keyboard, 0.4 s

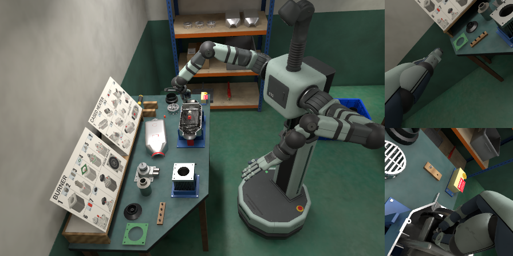R -122 1109 1438, 5 98 -20, 36 17 92, 0, tips 13 29 104, 14 47 105, 5 37 59, -8 34 53. L 217 907 693, 1 100 0, 98 -1 20, 25, tips 46 -87 63, 22 -121 81, 4 -129 85, -15 -122 82. Base. Camera 2060, -5 68 73, 100 7 0

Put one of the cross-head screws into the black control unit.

R> z4 thumb 0 -2 0 index 0 1 0
